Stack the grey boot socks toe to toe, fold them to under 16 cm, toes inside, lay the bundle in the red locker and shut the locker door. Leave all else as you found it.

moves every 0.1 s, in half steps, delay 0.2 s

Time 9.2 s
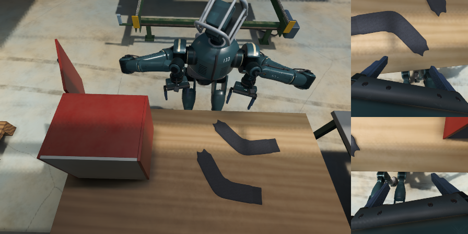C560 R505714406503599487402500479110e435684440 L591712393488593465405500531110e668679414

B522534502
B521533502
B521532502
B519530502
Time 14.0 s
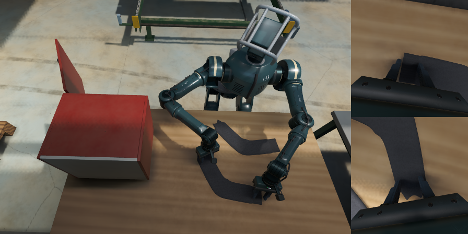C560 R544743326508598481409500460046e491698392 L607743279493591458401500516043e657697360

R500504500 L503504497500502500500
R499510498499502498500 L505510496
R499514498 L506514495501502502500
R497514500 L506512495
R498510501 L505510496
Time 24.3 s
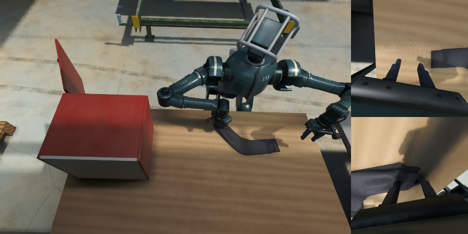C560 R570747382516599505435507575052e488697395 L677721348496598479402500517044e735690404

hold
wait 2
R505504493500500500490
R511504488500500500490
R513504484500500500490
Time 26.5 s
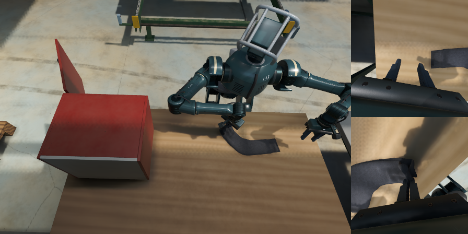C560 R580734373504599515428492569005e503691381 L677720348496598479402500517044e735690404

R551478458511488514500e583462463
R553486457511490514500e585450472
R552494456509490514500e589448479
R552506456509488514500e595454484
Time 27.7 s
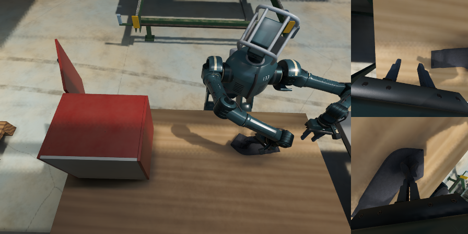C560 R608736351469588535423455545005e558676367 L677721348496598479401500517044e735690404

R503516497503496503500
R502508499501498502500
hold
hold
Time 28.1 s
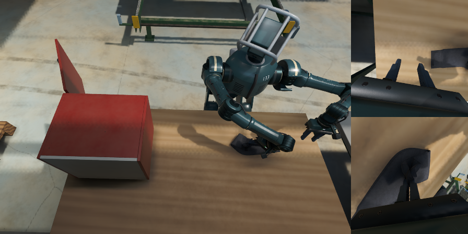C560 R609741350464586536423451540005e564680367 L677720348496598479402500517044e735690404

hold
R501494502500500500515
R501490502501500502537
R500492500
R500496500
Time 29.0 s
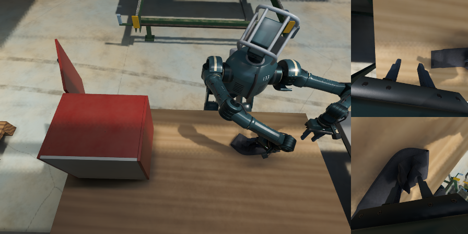C560 R609740350463585536423450539042e565680367 L677721348496598479402500517044e735690404

R502498499499500498500
R507496497
R520496489497502493500
R533496484493500488518
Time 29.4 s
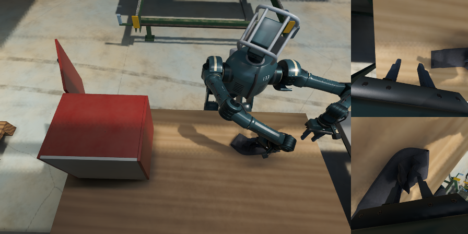C560 R609740350464586536423451540042e565680367 L677721348496598479402500517044e735690404

R539494479491500486500
R538484480491500486500
R522460490494500489500
R500434500498500494540
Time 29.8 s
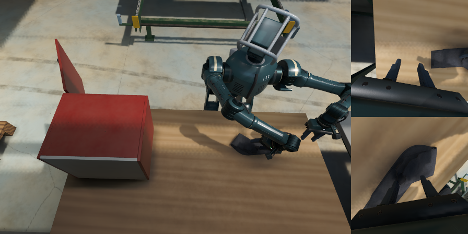C560 R616738346471590532419459542060e568680367 L677721348496598479402500517044e735690404

R481422508497498497540
R463426512497496497540e456438512
R431446523493488495532e416426517
R403472532488482492500e377438520
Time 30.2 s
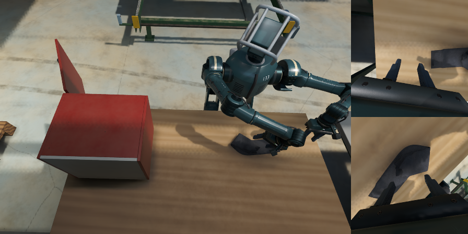C560 R615725347475592529417464542082e566674369 L677721348496598479402500517044e735690404

R385484539487478490500e354456526 L492504499502498499500
R382488539486476489500e352472537 L484508500503494500500
R377488538486476489500e351482551 L472518500504488502500
R378488540486476489500e354496562 L456526500504484505500
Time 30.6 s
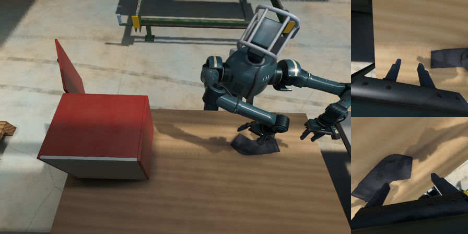C560 R595719353477596518410473533109e543661373 L676721348496598480401500516044e735690403

R379488539486476489500e359508573 L442532498504480505500
R379488539486476489500e364522587 L435536499505476503500
R378488540484474490500e369536601 L432538499507476505500
R379486541484474490500e377552612 L433540500507476505500
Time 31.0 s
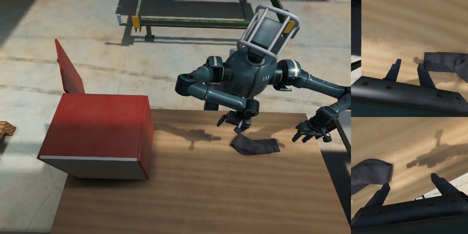C560 R569716361484599502403484519109e512660385 L666727348496598482400497504044e732690397

R381486540486476489500e390566625 L440540499504482505500
R382488539486476489500 L450540499503488503500
R388490537485478491500 L465538498501492502500
R403490532488482494500 L475532497
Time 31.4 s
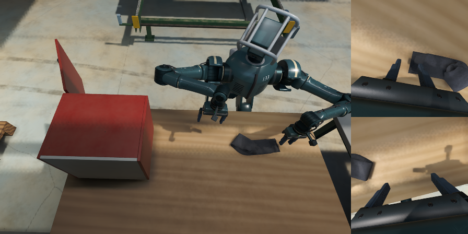C560 R544713370494599488400495503109e486670409 L653735347496599485401494488044e724691386

R428492522492486496500 L483524498
R454494514495492497500 L489516499
R478496505499496498500
hold
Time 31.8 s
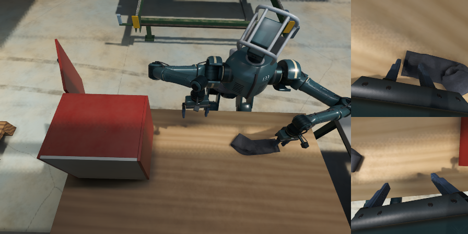C560 R526712376502598480400500490109e475687432 L648741347496599485401494486044e720694382

hold
hold
L500500500
L500506500501502502500
L498512501501504502500
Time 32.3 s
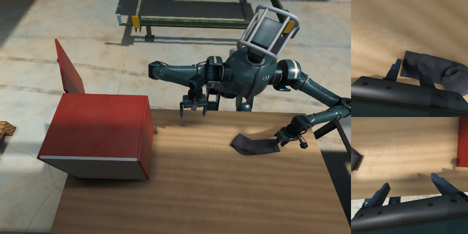C560 R525711376502598479401500489109e474689434 L648742347496599485401493486044e720695382

L500516503
L498516504
L500512503
L498508501
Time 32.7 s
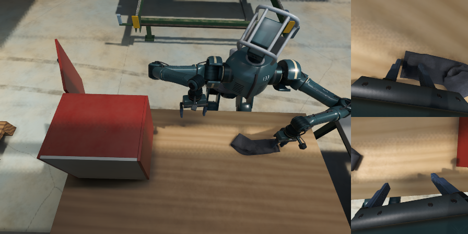C560 R525711376502598479401500489109e474689434 L647744347495599486401493487044e720696382

L500508500
L500508500
L500506500
L500506500
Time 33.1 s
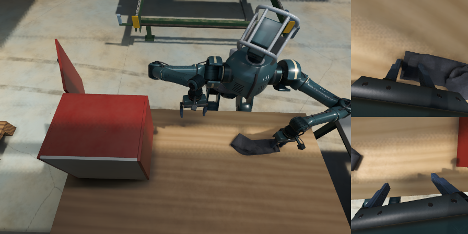C560 R525711376502598479401500489109e474689434 L647746347495599486401493487044e720697382

L500508500
hold
L500508500500500500500
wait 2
L493508501500500500486
R500500500 L486508499500500500472
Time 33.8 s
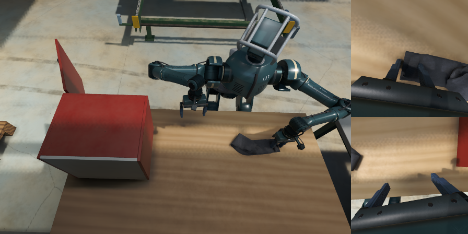C560 R525711376502598479401500489109e474689434 L647747347495599485401493487044e720697382

L480506498
L483506498501500502469
L486508499
L487508500
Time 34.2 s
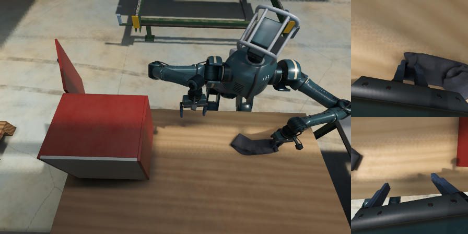C560 R525711377502598479401500489109e474689434 L644746347495599485401493487017e718697380

hold
L496508498
hold
hold
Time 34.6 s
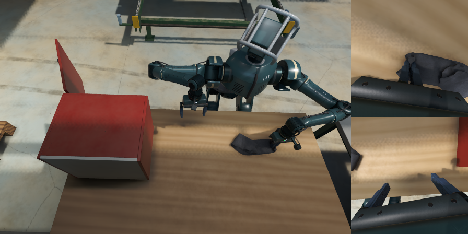C560 R525711377502598479401500489109e474689434 L642746347494599485401492487006e717697379

L498502501500502497500
L496492501501504494500
L492474499498508491500
L486456499497512487500
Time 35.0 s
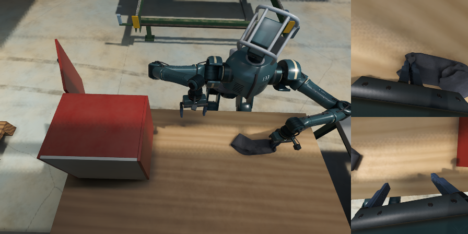C560 R525711376502598479401500489109e474689434 L642746347495599486401493488006e716697378

L476444502497514484500
L464442503497516484500
L454448504496516483500
L448456506496516483500
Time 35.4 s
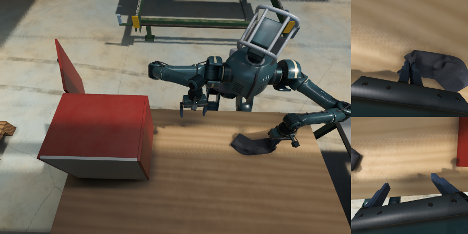C560 R525711376502598479401500489109e474689434 L638737347503599484400502497006e710692374

L444462507497516484500e426452472
L439468508497516484500e422438480
L437474508497516484500e419438486
L432480509497516484500e413442491
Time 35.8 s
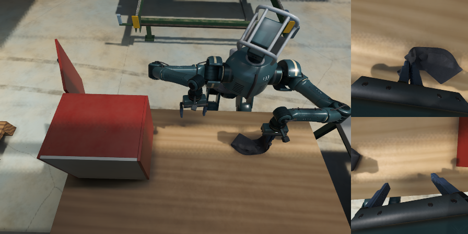C560 R525711376502598480401500489109e474689434 L627728348513597481401515508006e696684367

L432490509497516484500e413456494
L432498509497516484500e409462499
L432508509497518484500e410468503
L435516509497518484500e411482505
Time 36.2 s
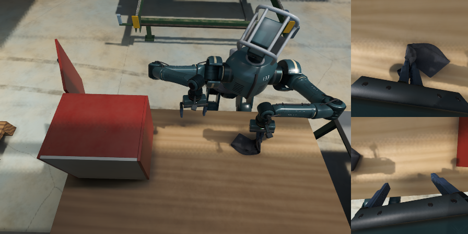C560 R525711376502598479401500489109e474689434 L613724350522595478405527519006e678672365

L444524507496516485500
L454528507496516485500
L464534506499516486500
L471536505499516486500
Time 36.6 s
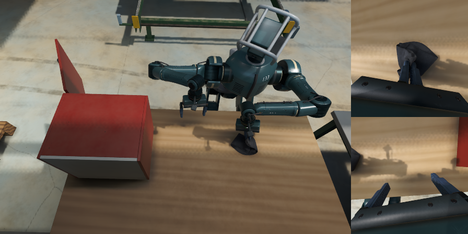C560 R525711376502598480401500489109e474689434 L600728351530591472412538528006e659668365

L481538505497514487500
L487536506497512490500
L493526503499508493500
L496514501499506496500
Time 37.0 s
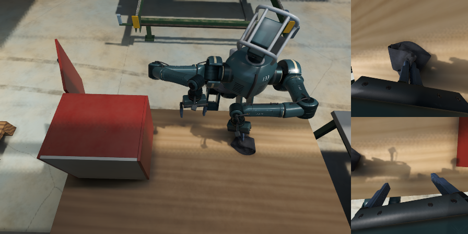C560 R525711376502598479401500489109e474689434 L595736352537587468420547537005e648672366

L497506500
hold
hold
hold
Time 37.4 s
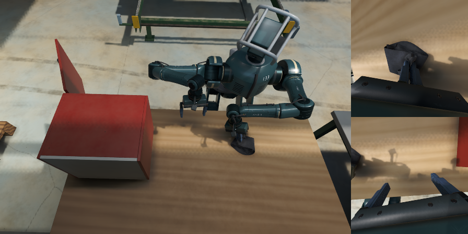C560 R525711376502598479401500489109e474689434 L593738353538586466422549539005e645674366

L503498500500500497514
L500494500500500497520
L496494501
L491494505
L480492511
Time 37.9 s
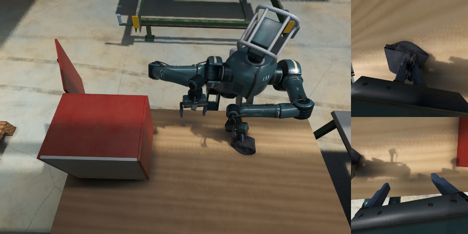C560 R525711376502598479401500489109e474689434 L594738353539586466423550539022e645673366

L473486514500500500534
L476468512
L487446506e493466516
R500500500 L503426497e509438524
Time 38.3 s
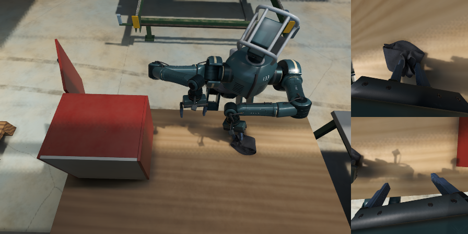C560 R525711376502598479401500489109e474689434 L590736355539586466423550539034e642673367

L523416494500498503540e530424524
L562436494502496509540e576438508
L597466496503496516540e623464493
L623486496504494520533e657484491
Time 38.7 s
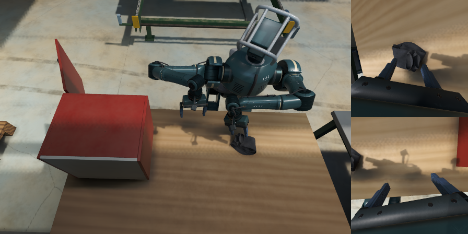C560 R525711376502598479401500489109e474689434 L590722355538586466422550538068e643662371

R502500499 L631494499505494525500e671500501
R512502496499496498500 L635496501505494525500e679514517
R527508489497490500500 L636498500505494525500e680526537
R552514478495478497500 L635498499506492523500
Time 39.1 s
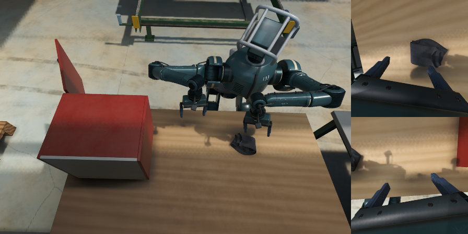C560 R525711376502598479401500489109e474689434 L614717354527591469415537537104e673657371

R577520468492468493500 L635496499506492523500
R598526462491460492500 L634498500503492523500
R611528456488456492500e521458434 L634498500503494523500
R616528455487454490500 L622498499504494520500
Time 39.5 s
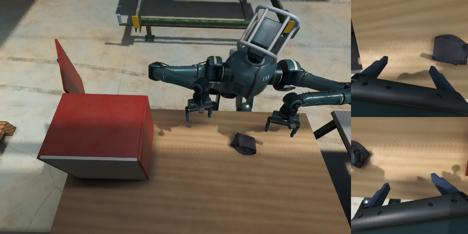C560 R535714372508597477403502475109e475685429 L642716355511596473408520534110e710665382

R617528454487452490500 L605496500504494517500
R617530454487452490500 L574498499504496512500
R617530454487452490500 L547498498502498506500
R616528455488454489500e554490415 L522500498501498502500
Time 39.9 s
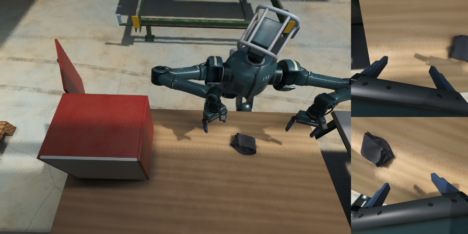C560 R559720363522594474417504445109e481678413 L667716355496597475405504530110e733679404

R614528456488454489500e560496418
R607526460487458490500e558508425
R590522465488464492500e551512438
R565516476492472493500
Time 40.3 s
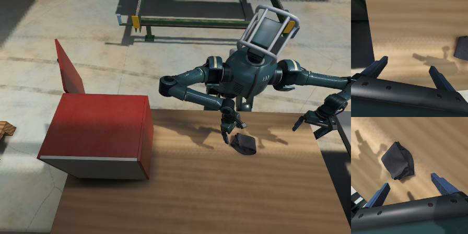C560 R583726354536590476440503420109e493675394 L673715355493597476404500529110e736683409

R539510484495484497500
R518504491497492497500
hold
hold
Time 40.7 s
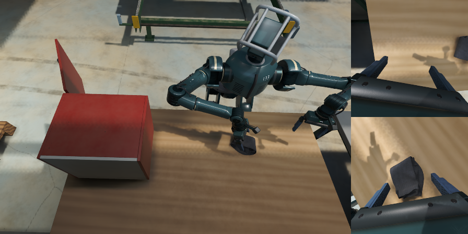C560 R598730349545587479458500409109e502678384 L673715355493597476404501529110e736683409

hold
R506506501497502497500
R510512500497502493500
R520526499496500488500
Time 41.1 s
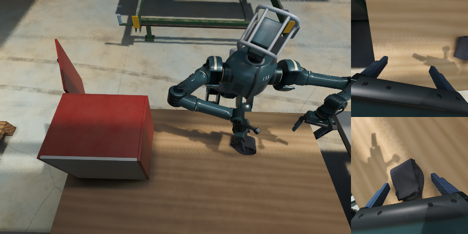C560 R598730348546587480459500409109e503678383 L673715355493597476404501529110e736683409

R527536499492500483500
R528546500493500485500
R523546500494500489500
R516542497
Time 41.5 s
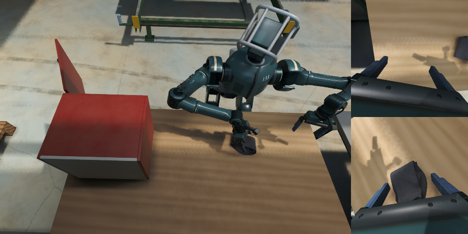C560 R602735348552582476458500409109e502682382 L673715355493597476404501529110e736683409

R510534497e508512491
R505524496
R503516497
hold
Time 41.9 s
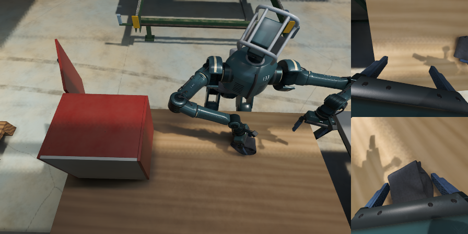C560 R606744347556579474458500409109e504687380 L673715355493597476404501529110e736683409

hold
hold
hold
R500500500502500499490
R500500500502498499490
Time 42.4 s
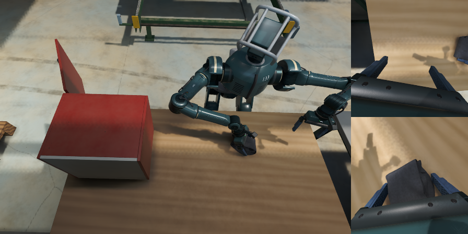C560 R606746347556579474458499409110e505688380 L673715355493597476404501529110e736683409

R500500500502498499490
R500500500502500499490
R500500500500500500490
R500500500500500500490
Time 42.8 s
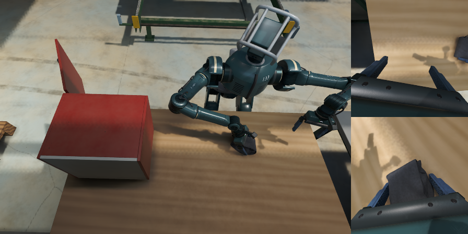C560 R606746347557578475459500409099e504688380 L673715355493597476404501529110e736683409

R500500500501500502490
R500500500501500502490
R500500500500500500490
R500500500500500500490
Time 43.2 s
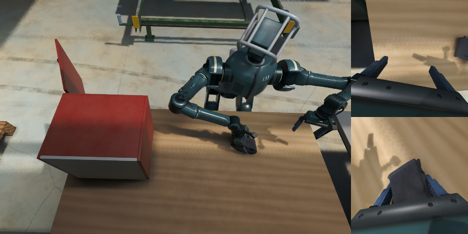C560 R606746347556579475459500409076e504688380 L673715355493597476404501529110e736683409

R500500500500500500490
R500500500500500500490
R500500500500500500490
R500500500500500500490
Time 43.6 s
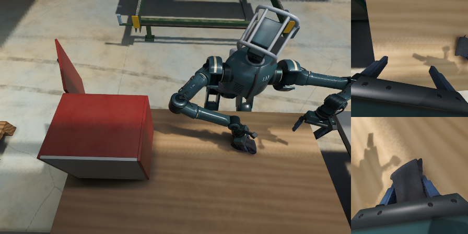C560 R606746347556579475459500409056e504688380 L673715355493597476404501529110e736683409

R500500500500500500490
R500500500500500500490
R500492500500500500490
R500482500500500500490
